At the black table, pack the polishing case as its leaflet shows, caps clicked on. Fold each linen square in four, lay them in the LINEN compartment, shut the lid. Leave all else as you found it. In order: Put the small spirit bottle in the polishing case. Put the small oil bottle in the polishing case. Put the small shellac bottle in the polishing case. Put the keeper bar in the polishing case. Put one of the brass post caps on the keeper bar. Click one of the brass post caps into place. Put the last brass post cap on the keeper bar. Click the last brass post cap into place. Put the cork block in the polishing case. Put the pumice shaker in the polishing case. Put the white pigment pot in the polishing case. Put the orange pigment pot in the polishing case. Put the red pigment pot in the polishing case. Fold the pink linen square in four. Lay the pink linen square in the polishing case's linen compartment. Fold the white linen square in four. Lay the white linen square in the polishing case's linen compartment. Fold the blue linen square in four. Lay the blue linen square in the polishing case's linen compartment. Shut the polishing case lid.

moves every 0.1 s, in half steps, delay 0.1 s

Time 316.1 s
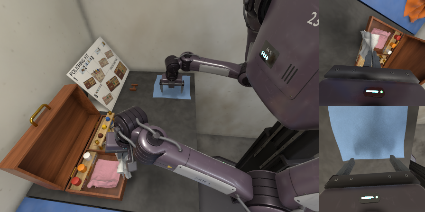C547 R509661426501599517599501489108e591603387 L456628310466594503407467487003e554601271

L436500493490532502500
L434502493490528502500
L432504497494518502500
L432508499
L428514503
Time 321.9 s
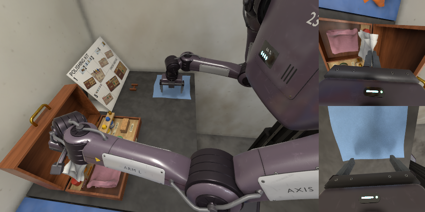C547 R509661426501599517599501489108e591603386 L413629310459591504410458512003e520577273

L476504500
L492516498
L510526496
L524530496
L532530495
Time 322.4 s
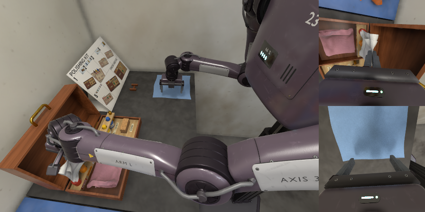C547 R509661426501599517599501489108e591603386 L410633311458591504410458512003e516571276

L536528495
L538528495
L538526493
L536526495
L536528495
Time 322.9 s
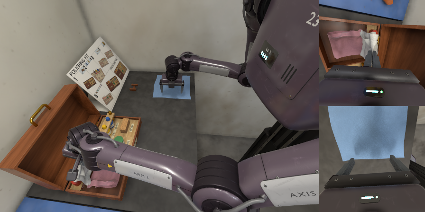C547 R509661426501599517599501489108e591603386 L419641310458591504410458512003e523581272

L536528495
L536528493
L534528495
L530528495
L526524496
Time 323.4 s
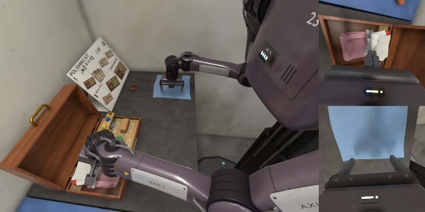C547 R509661426501599517599501489108e591603386 L428650309458591504410458512003e530588268

L520516498
L514510498
L508504498
L504500498
hold
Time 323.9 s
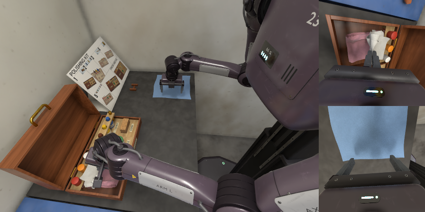C547 R509661426501599517599501489108e591603387 L431653309458591504410458512003e534590266

hold
L508502498
L514504498e510508502
L520508496
L524512496
L526514496
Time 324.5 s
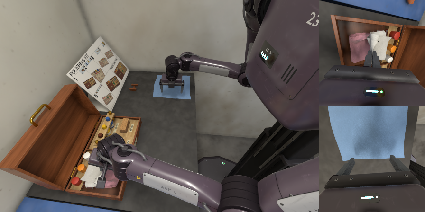C547 R509661426501599517599501489108e591603386 L434655308458591504410458512003e536592265

L528514497
L528512495
L528512495
L526510498
L526512498
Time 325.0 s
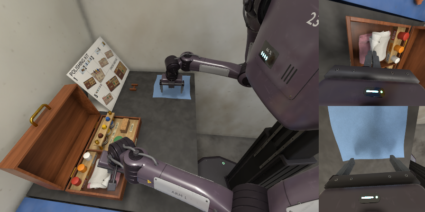C547 R509661426501599517599501489108e591603386 L441659308458591504410458512003e541595262

L520514496
L514518496
L504516498
L498516500
L498514500
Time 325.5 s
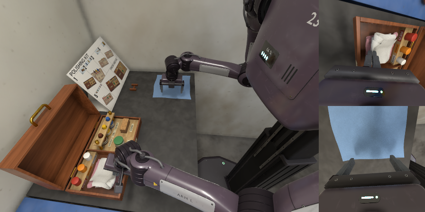C547 R509661426501599517599501489108e591603387 L444664307458591504410458512003e544596261

L500510500
hold
hold
L502498498
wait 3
L500500498
hold
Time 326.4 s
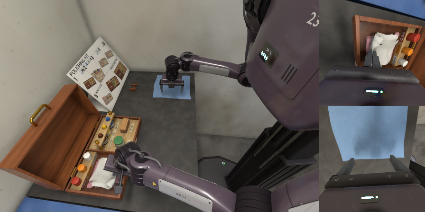C547 R509661426501599517599501489108e591603387 L444666308458591504410458512003e543596261

hold
L502498500
hold
hold
L502498498500498500510
hold
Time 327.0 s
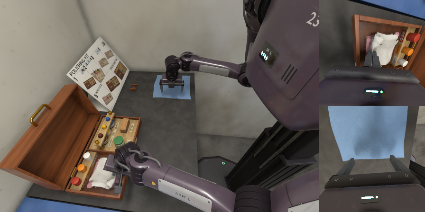C547 R509661426501599517599501489108e591603387 L444666308458591504410458512003e543596261

hold
hold
hold
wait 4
L504500498
L508498498
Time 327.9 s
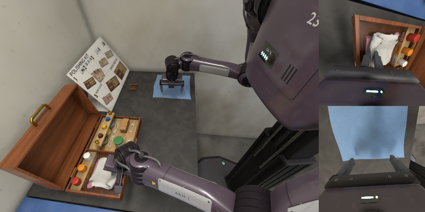C547 R509661426501599517599501489108e591603386 L443666308458591504410458511013e543596261

L510496498
L512494498
L512488498
L512480498
L514472498
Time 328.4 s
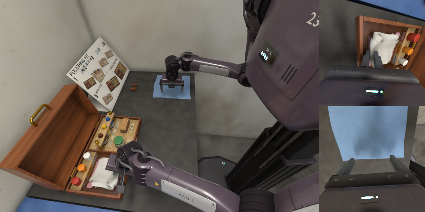C547 R509661426501599517599501489108e591603386 L446663307458591504410458511013e545597260

L516466498
L520462496
L526460496500500500505
L526472490500500496500
L524486482500500490515
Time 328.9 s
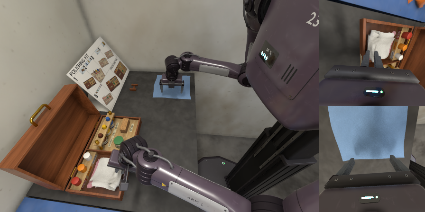C547 R509661426501599517599501489108e591603386 L451654307458591504410458512013e550599257

L528490474500500484500
L535486465498500478519
L539484459498500476500
L539486459498500476503
L531490469498500482500
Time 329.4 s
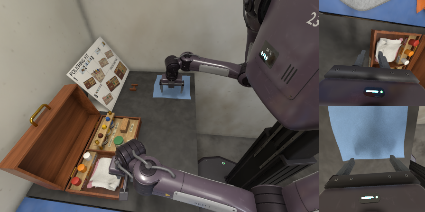C547 R509661426501599517599501489108e591603387 L459651298475597503404475512041e555601264

L522494482498500488500
L510496490500500494500
hold
L502498498
hold
L502498498
R500498496 L504498494 B500500499
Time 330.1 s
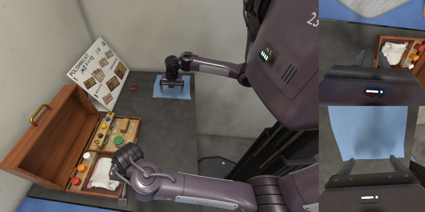C547 R509661426501599517599501489108e591603387 L463650294483598502402482512041e556602269

R496498490 L504498488500498500500 B500499496
R492498484500498500500 L506500480500496500500 B500497493
R488498480500496500500 L508500474500496500500 B500496490
R486498476500494500500 L509498470500496500500 B500495488
R483500470500494500500 L509498464500494500500 B500494485
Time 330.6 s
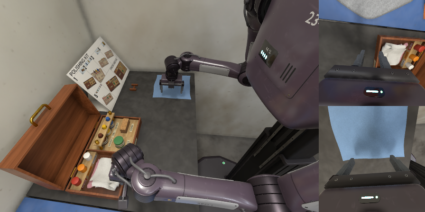C547 R509661426501599517599501488108e592603388 L463650294483598502402483512041e557603271

R479498466500492500500 L511498456500492500500 B500494483
R477498464500492500500 L513500452500492500500 B500493481
R475498458500492500500 L513500448500492500500 B500493480
R475500456500492500500 L513498444500492500500 B500492479
R473500456500492500500 L515498444500492500500 B500492478
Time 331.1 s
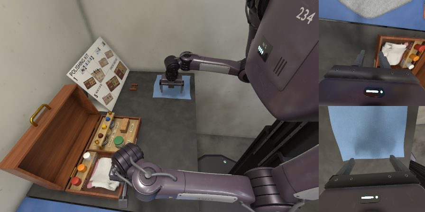C547 R509661426501599517599501489108e594603395 L463650294483598502402483512041e557604275

R473498456500490500500 L515498444500492500500 B500491478
R473498456500490502500 L515500444498490500500 B500492478
R473498456500492502500 L513498442498490500500 B500492478
R473498456498492500500 L515500444500492500500 B500492478
R475498458498492500500 L513500448500492500500 B500492480
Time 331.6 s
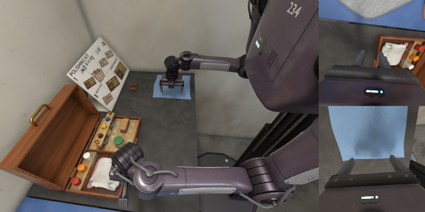C547 R509661426501598517599501489108e596604403 L463650294483598501402483512041e558605284

R477500462500492500500 L511498452500492500500 B500493482
R481498468500492500500 L511498456500494500500 B500494483
R484498472500494500500 L511498462500494500500 B501495485
R486498474500496500500 L509498468500494500500 B501496487
R488500480500496500500 L506500474 B500496490
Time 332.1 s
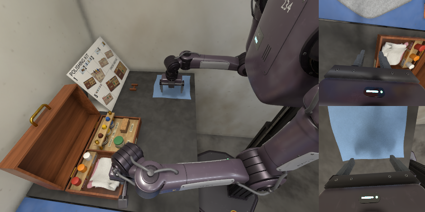C547 R509661426501599517599501489108e596604407 L463650294483598502402483512041e558605289

R492500486 L504500482500498500500 B499497493
R498498492 L504498490 B500498496
hold
hold
hold
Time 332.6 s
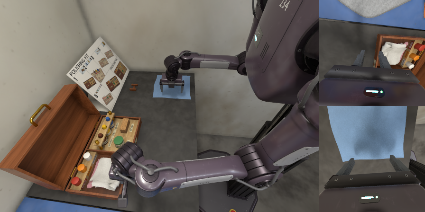C547 R509661426501599517599501488108e596604409 L463650295483599502402483512041e557605291

hold
hold
R502498500 L504498500
hold
hold
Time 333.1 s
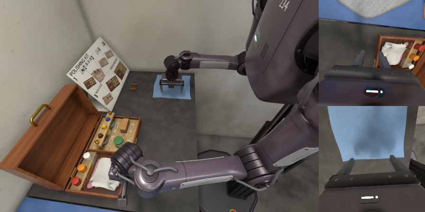C547 R509661426501599517599501488108e596604409 L463650294483599502402483512041e558605291

R502504504
R504512508
R504520512
R504528514
R502530510502500500500
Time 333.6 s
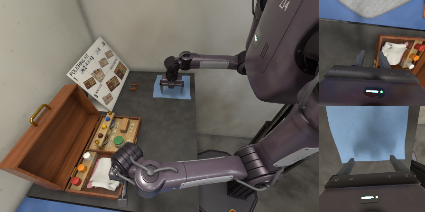C547 R509663428501599517599501488108e597604410 L463650294483599502402483512041e558605291

R504530504
R504524500
R502514498
R502506500
hold
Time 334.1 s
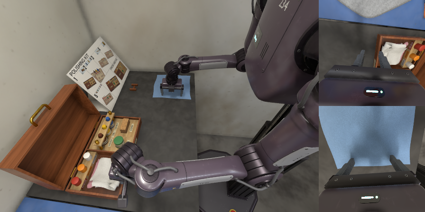C547 R509671429502598518599500488108e596603415 L463650294483599502402483512041e558605291

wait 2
R502500500
R502502500
hold
R502502498
R500502490498500500503
R500502478
R497504462496500502500
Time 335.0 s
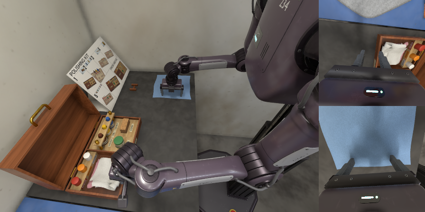C547 R509671428502599517599500488108e596604414 L463650294483599502402483512041e558605291

R497506452
R495508446496500502500
R495508444494500502500
R495508442494500502500
R497508440494500502500
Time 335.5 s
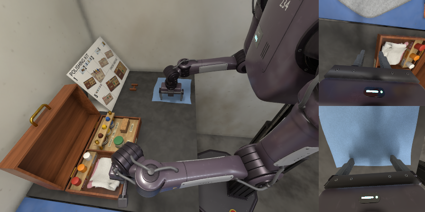C547 R508671418502599515599500488110e595604412 L463650295483599502402483512041e558605291

R497508440494500502500
R497508442494500502500
R497508442494500502500
R497508442494500502500
R497506442492500502500
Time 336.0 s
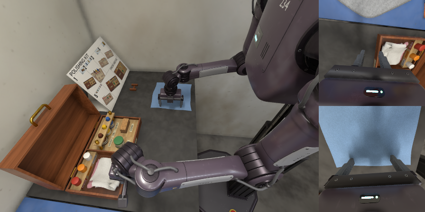C547 R506671404501599511599500489110e593605408 L463650294483599502402483512041e558605291

R497506442
R495506444494502502500
R495506444494500502500
R497506442494500502500
R497504444494500500500
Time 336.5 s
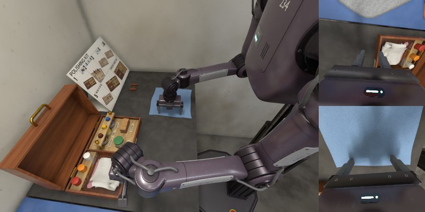C547 R504671390501600506599500489110e590605405 L463650294483599502402483512041e558605291

R497504444494500500500
R497504446494500502500
R497504446
R497502446494500500500
R497502446494500500500
